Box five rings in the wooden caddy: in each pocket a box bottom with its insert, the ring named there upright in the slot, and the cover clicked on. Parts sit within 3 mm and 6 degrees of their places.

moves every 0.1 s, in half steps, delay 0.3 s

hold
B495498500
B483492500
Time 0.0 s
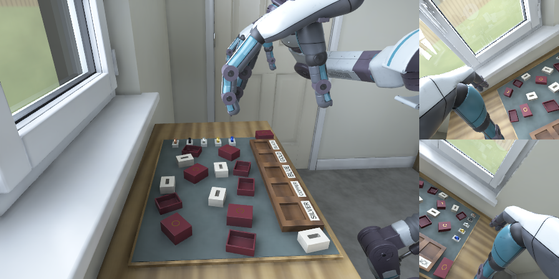C526 R538545487500600499400500495119t521486652i530630654m506630655e617558565 L529530349500600500600500504119t521514652i530370654m506370654e599521253

B470485500
B463481500
B466483500
B478489500
hold
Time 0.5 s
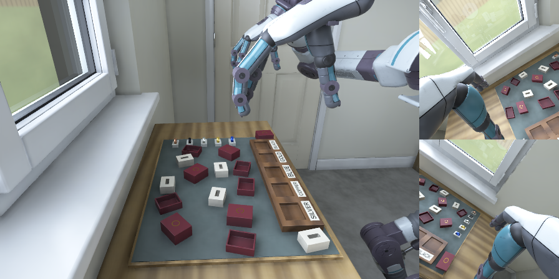C526 R545545490501600500400501495119t521486652i530630654m506630655e623558568 L536531353501600500600499504119t521514652i530370654m506370654e605521256

hold
hold
hold
hold
hold
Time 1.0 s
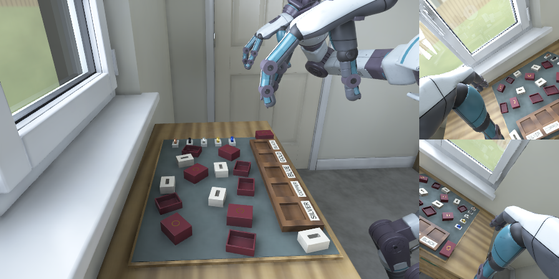C526 R553545495500600499400500495119t521486652i530630654m506630655e633558574 L543531357500600500600500504119t521514652i530370654m506370654e615521262

hold
hold
hold
hold
hold
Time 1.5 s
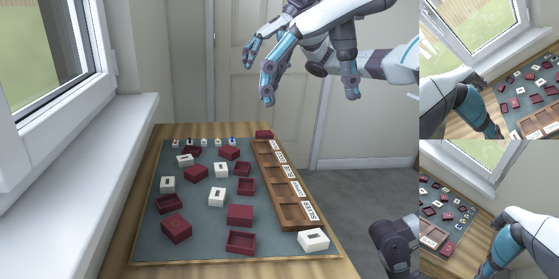C526 R553545495500600499400500495119t521486652i530630654m506630655e632558573 L544530358500600500600500504119t521514652i530370654m506370654e614521261

Li501500500
Li502500500m501500500
Li503500500m502500500
Lm503500500
hold
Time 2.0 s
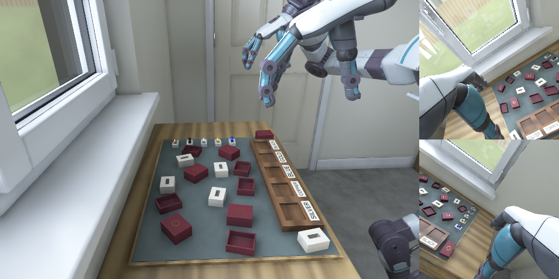C526 R553545495500600499400500495119t521486652i530630654m506630655e632558573 L544530358500600500600500504119t521514652i530371654m506370654e614521262

hold
Li501500500
hold
R500500502 L500504500t500498501i501505501m500502500
R500500512e518490509 L498518500t500495501i500508501m500506500
R499500522e537478519 L494536498500502500500t500492501i500510500m500509500
R499500532e553464524 L486556494500504500500t500489501i500510500m500510500
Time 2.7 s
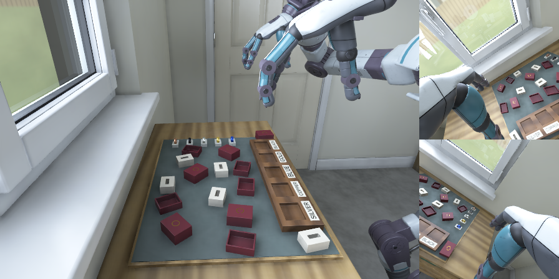C526 R553545495500600499400500495119t521486652i530630654m506630655e632558573 L544530358500600500600500504119t521514652i534371654m509370654e614521261

R499500536 L476572491500508500500t500488501i500510500m500511500
R499500540 L466590487500512500500i500511500m500511500
R499500542 L458600485500514500500i500511500m500511500e515552484
R499500546 L451604484500514500500t500499498i500510500m500511500e517546483
R500500550 L451602484500514500500t500496499i500505500m500505500e516546486
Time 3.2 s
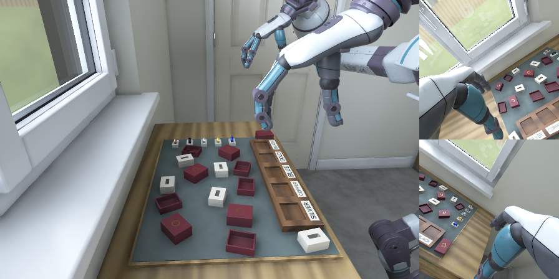C526 R553545502500600499400500495119t521486652i530630654m506630655e641552577 L540543356501600500600499500094t522499656i534387655m509384654e616526260

R500500552 L451602484500514502500t500492499i500503500m500505500e512548490
R498498552 L451602484502516502500t499490500m500504500e512546492
R498500550 L451604484502516502500t500497500i500503500m500503500e510542494
R498500548e566438508 L453600483502514502500t500487500i499508500m500509499e506538498
R500502548e562440504 L464592487500510502500t500498500i500501500m500501500
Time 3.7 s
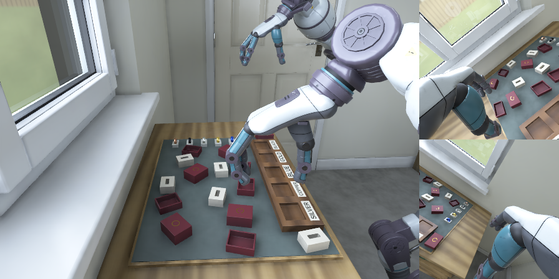C526 R553545514500600499400500495119t521486652i530630654m506630655e656544582 L528569353501600500599499488075t522492653i534398655m509396654e619538257

R499498546e556440500 L472576491500508502500t500496500i500501500m500502500
R499500542e546454499 L482558495500506502500t500502500i501496500m500497501
R499500538 L490542496t500501500i500497500m500498500
R499500534 L496526498500502500500
R501498528 L498514500
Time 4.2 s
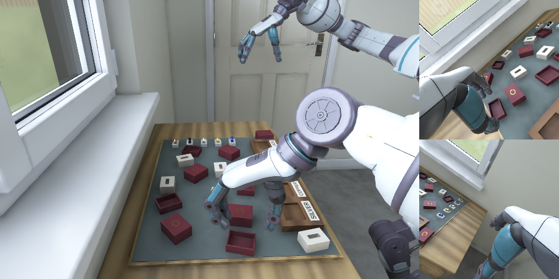C526 R552545526500600500400500495119t521486652i530630654m506630655e670531583 L519591349501600500597499478063t521484653i533402655m509401654e620548256

R501500516
L500502500
hold
hold
hold
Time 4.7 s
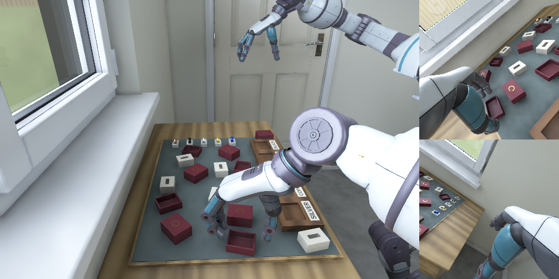C526 R552545533500600499400500495119t521486652i530630654m506630655e677524582 L518596349501600500597499476066t521485653i533399655m509399654e620551256

hold
L498504502500498502500
L498512502502498502500
L500518502
L500518498t500498500i500502500m500502500
L500514500t500495500i500505500m500505500
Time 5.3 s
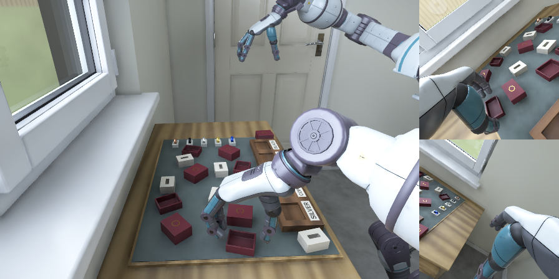C526 R552545533500600499400500495119t521486652i530630654m506630655e677524582 L517597349500600500597500477066t521485653i533399655m509399654e620551256

L500510500
L500506500t500495500i500505500m500505500
Lt500496500i500505500m500505500
Lt500496500i500505500m500505500
Lt500499500i500501500m500501500
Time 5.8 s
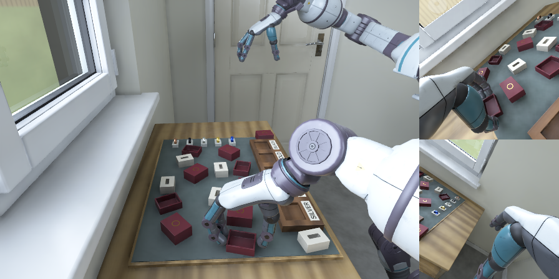C526 R552545533500600499400500495119t521486652i530630654m506630655e677524582 L517601349500600501597500477057t522481653i533403655m509403654e620552256

Lt500491499i500503500m500503499
Lt501484497i500506499m500505498
L500498500t501482497i499508499m500507498
L500484502t501482497i499510498m500510498
L504468504500506500500
L516454513498520500500
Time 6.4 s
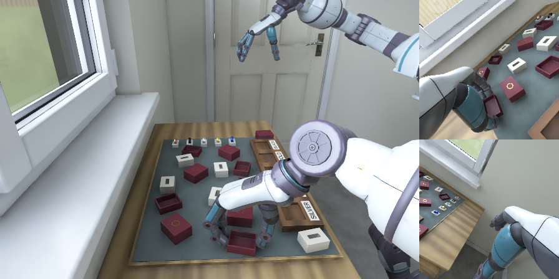C526 R552545533500600499400500495119t521486652i530630654m506630655e677524582 L517601349500600501597500477051t522478653i534406655m509406654e620553256

L531454521496538498500t501482497
L543460529496552498500e508478494
L549470532496560498500e506482496
L551480534496562500500e504490498
L553486536496564500500e498496502
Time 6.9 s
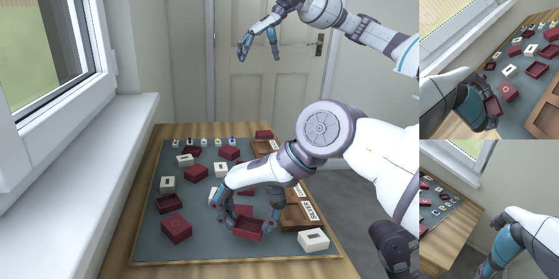C526 R552545533500600499400500495119t521486652i530630654m506630655e677524582 L522592352501600499592499460051t522478653i534407654m509407654e621550256

L553492536496564500500e496500502
L553496536496564500500e490504506
L553502536496564500500e486508508
R500500500 L551506534496564500500e482508513
L547512531496558500500
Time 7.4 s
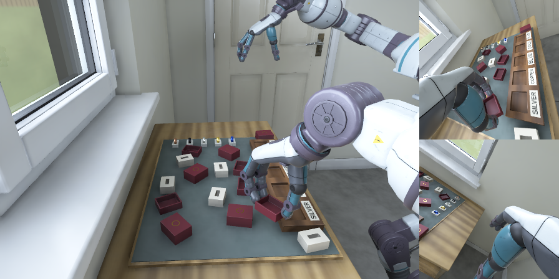C526 R552545533500600499400500495119t521486652i530630654m506630655e677524582 L535588361497600495557497418051t522478653i534407654m509407654e622547255

L539514527498548500500
L531520521498536500500
L520522513498524500500
L510520508500512498500
L504516502500504498500
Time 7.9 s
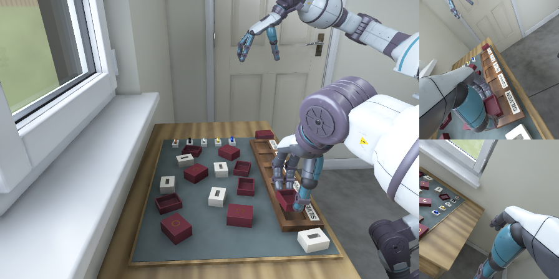C526 R552545533500600499400500495119t521486652i530630654m506630655e677524582 L547590369492600494511495401051t522478653i534407654m509407654e618550257

hold
hold
hold
L500504498498500500500
L500510496498502502500
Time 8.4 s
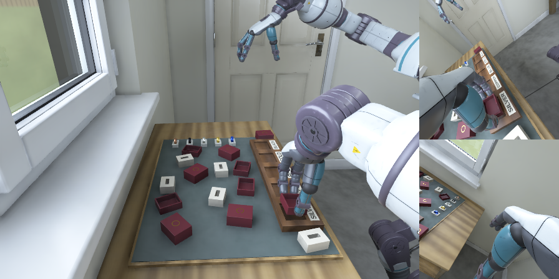C526 R552545533500600499400500495119t521486652i530630654m506630655e677524582 L549593370492600494503494400051t522478653i534407654m509407654e617552258

L500512496498502502500
L500508500
L502504504
L504502506
L502504502504500494500
L496506496510500490500
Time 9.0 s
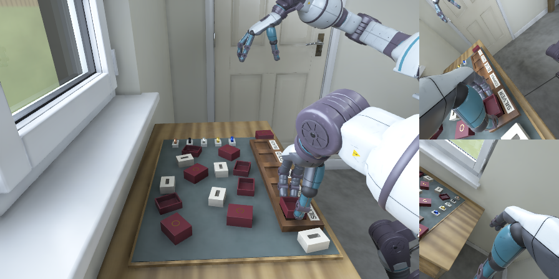C526 R552545532500600499400500495119t521486652i530630654m506630655e677524582 L549595370491599493503493400051t522478653i534407654m509407654e617553258

L494510494512500488500
L494510494510500490500
hold
hold
Lt502482497
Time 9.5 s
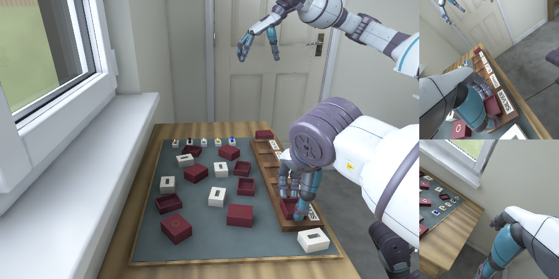C526 R552545532500600499400500495119t521486652i530630654m506630655e677524582 L548597370498600499502499400051t522478653i533407654m509407654e618555258

hold
Lt502486498i499507499m500507498
Lt500495500i500502500m500502500
L500500500500502498500t499500500i500499500m500499500
Lt499500500e498494500
Lt499500500i500499500m500499500
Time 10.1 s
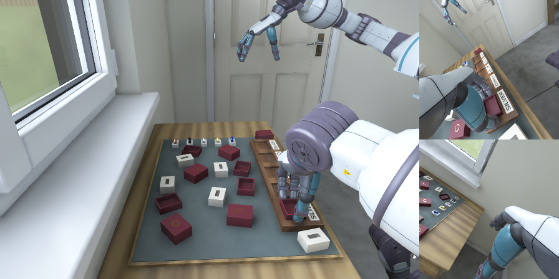C526 R552545533500600499400500495119t521486652i530630654m506630655e678524582 L548597369499600500502500400051t522478653i533407654m509407654e618555258

Lt500501500i500499500m500499500
Lt500503500i500497500m500497500
Lt500504500i500497500m500496500
L500496500m500497500
L498486502500496500500t500501500m500499500
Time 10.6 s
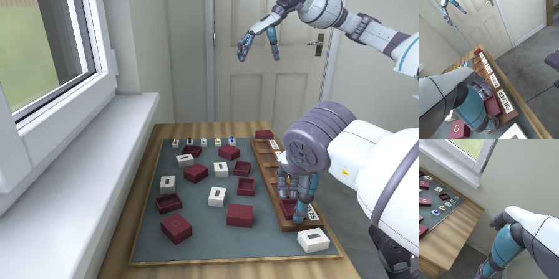C526 R552545533500600499400500495119t521486652i530630654m506630655e677524582 L548597369500600500501500400055t521480654i534405655m509405655e617555259

L496474506500490500500
L487474516500476500500
L477484527500460500500t500497500i500502500m500502500
L469492537500446500500i500501500m500501500e488482504
L465494543500438502500t500492499i500504500m500504499
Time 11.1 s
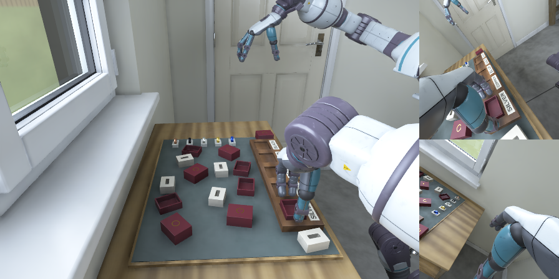C526 R552545532500600499400500495119t521486652i530630654m506630655e677524582 L548594370500600500505500400061t521483654i534402655m509401655e617554259

L463494545500434502500t500498500i500502500m500502500
L463496547502434502500t500495499i500503499m500504499
L463500547502434502500t500502500i500499500m500500501
L461504545500434502500i500499500
L461506545500436502500m500499500e445496548
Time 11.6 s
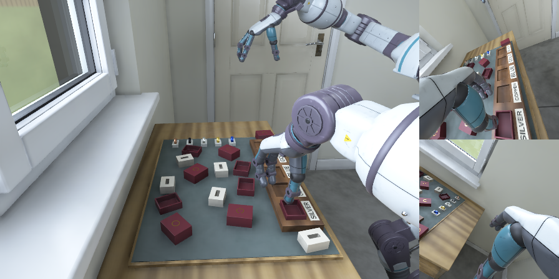C526 R552545533500600499400500495119t521486652i530630654m506630655e677524582 L540592379501600499549499413053t521478653i534405655m509404654e612550261

L463506547500436502500e442496552
L467508541500442502500e444500556
L473510535500450502500e448504556
L479512525498462502500
L485512518498474502500
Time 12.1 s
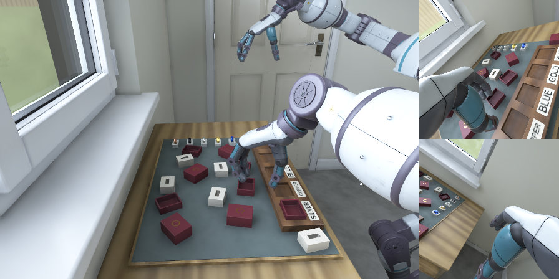C526 R552545533500600500400500495119t521486652i530630654m506630655e677524582 L531593390502600501588498453054t521479653i534405654m509405654e600549272

L490510512498484502500
L496510506500492502500
L498508502500496502500
hold
L500500500
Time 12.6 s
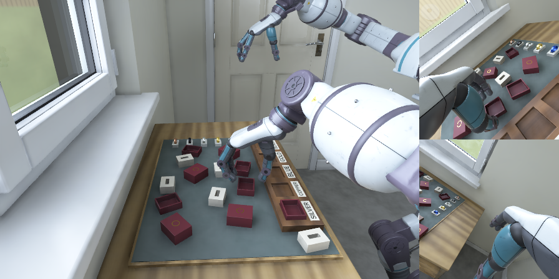C526 R552545533500600499400500495119t521486652i530630654m506630655e677524582 L526595396501600501598499482054t521479653i534405654m509405654e591551282

hold
L500500500
L500506498
L502512496498500498500
L502518496
L502520500t500498500i500501500m500501500
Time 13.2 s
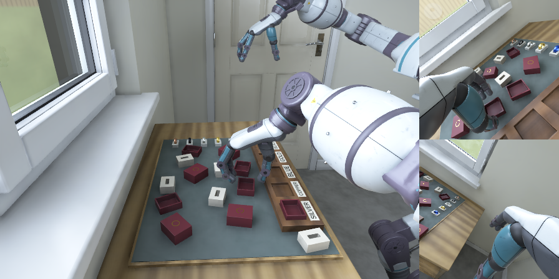C526 R552545533500600499400500495119t521486652i530630654m506630655e677524582 L526596397500600501599500484054t521479653i534405654m509405654e590551282

L500518500t500495500i500504500m500504500
L500512500
Lt500496500i500505500m500504500
Lt500496500i500504500m500504500
Li500504500m500504500
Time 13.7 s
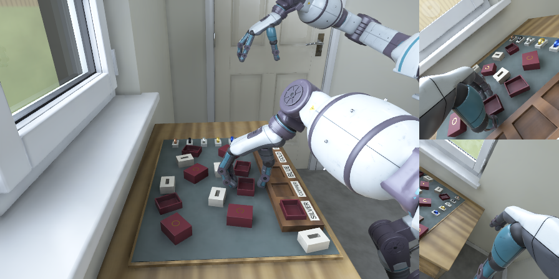C526 R552545533500600499400500495119t521486652i530630654m506630655e677524582 L526600396501600500599499484049t521477653i534407654m509407654e591553282

Lt500497500i500504500m500504500
Lt500498500i500501500m500501500
Lt500491498i500503499m500503499
L500498500t501484497i499506499m499506498
L500488500t501483496i499507498m499507497
L504476500500498502500t501483497i499509499m499509498
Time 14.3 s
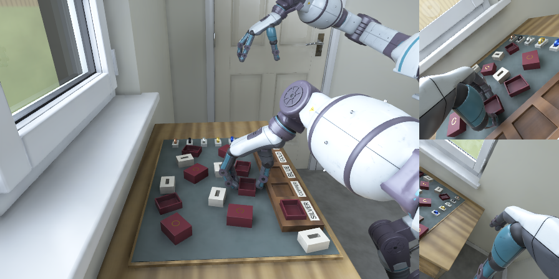C526 R552545533500600499400500495119t521486652i530630654m506630655e677524582 L526601396501600500599499484042t522474653i534412655m509411654e591554282

L520464495498494502500e502478494
L538460489496490504500e504472492
L560462484496486506500t501483496i499509498e508474490
L573474480494482508500e510482486
L573486480492482508500
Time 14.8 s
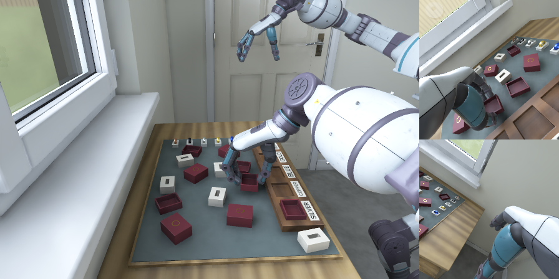C526 R552545533500600499400500495119t521486652i530630654m506630655e677524582 L528596395500600499599500486039t521472653i533412655m509412654e591552282

L563498482492484506500
L548506489494488502500
L532510493496492500500
L516512496496496500500
L506510498498498500500
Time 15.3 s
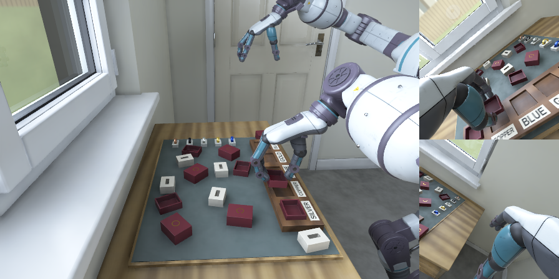C526 R552545533500600499400500495119t521486652i530630654m506630655e677524582 L544591390493600494600507500039t521472653i533413655m509412654e593548279

L502506500
hold
hold
hold
L500508500
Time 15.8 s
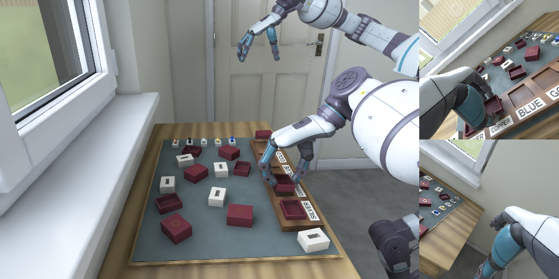C526 R552545533500600499400500495119t521486652i530630654m506630655e677524582 L548593390493599493600507503039t521472653i533413655m509412654e593549279

L500514498502500500500
L500516498e506502494
L500508500
L502502504
L506504506
L502506502504500496500
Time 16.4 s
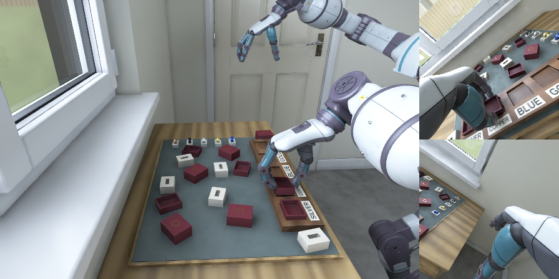C526 R552545532500600499400500495119t521486652i530630654m506630655e677524582 L548596389493600493600507503039t521472653i533413655m509412654e593550279

L496508496510500490500
L494510494512500488500
L494508494510500490500
L496504496506500494500
hold
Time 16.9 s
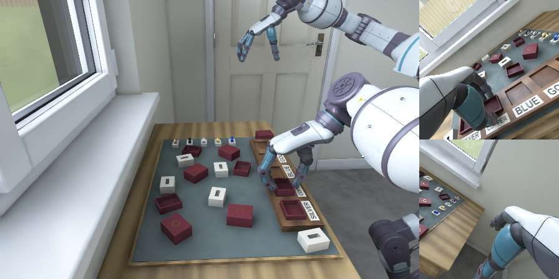C526 R552545533500600499400500495119t521486652i530630654m506630655e677524582 L548597390497600497600503503039t521472653i533413655m508412654e594551278

hold
L500500500500502500500t501487498i500506499m500506498
Lt500496499i500502499m500502499
Lt500501500i500499500m500499500
hold
Li500499500m500499500
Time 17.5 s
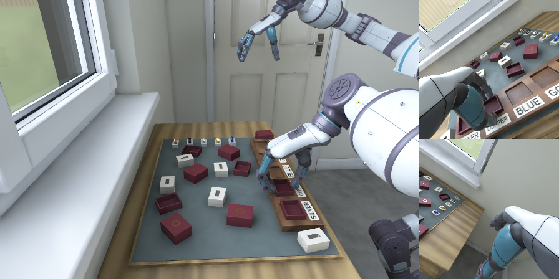C526 R552545533500600499400500495119t521486652i530630654m506630655e677524582 L547598389501600501600499503039t521472653i533413655m508412654e596552276

Lt500501500i500499500m500499500
Lt500503500i500497500m500497500
L500496500i500497500m500496500
L500486500m500497500
L494474500500498500500m500499500
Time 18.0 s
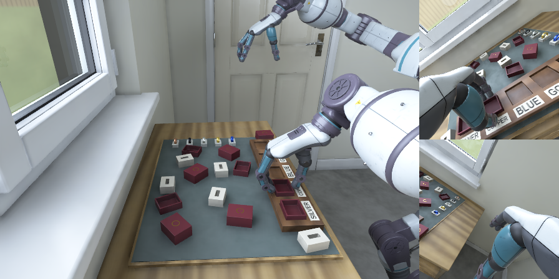C526 R552545533500600499400500495119t521486652i530630654m506630655e677524582 L547598389501600501600499503043t521474653i533411655m509411655e596552276

L468472497500494500500
L440478494500488500500t500501500i500498500m500499500e484484514
L416486489500486500500t501505500i500495500m500496500e481486521
L404490487498484500500t501508500i500492500m500492500e477490525
L398494487498482500500t500508500i500493500e475496527
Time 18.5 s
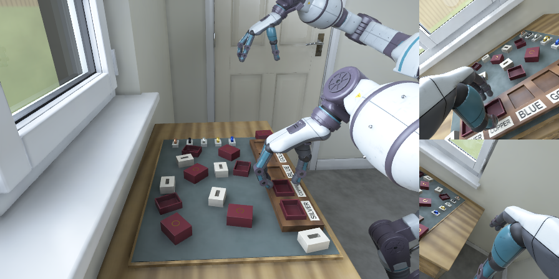C526 R552545532500600499400500495119t521486652i530630654m506630655e677524582 L545593389501600501600499504049t521477653i533408655m509407655e595550276

L396496487500482502500t500505500e473496533
L398500487500482502500e473498533
L397502485500482502500e473500535
L395504485498484502500e471500539
L395504485498484504500e469500545
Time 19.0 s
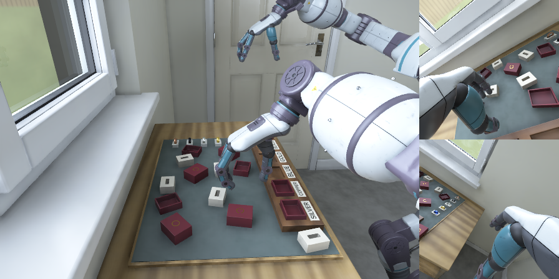C526 R552545533500600500400500495119t521486652i530630654m506630655e677524582 L521591386502600501598498518065t521485653i534400655m509399655e589548283

L398508487498482504500e469502547
L400510487500482504500e470502549
L410514489500484502500e473502545
L424514490500488502500
L446514492498490504500
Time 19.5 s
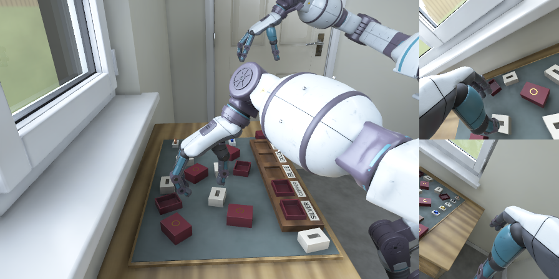C526 R552545533500600500400500495119t521486652i530630654m506630655e677524582 L495592383502600500594498533066t521485653i534399655m509399655e582548294

L464516495498494504500
L480514497
L490510500500498502500
L496506500
hold
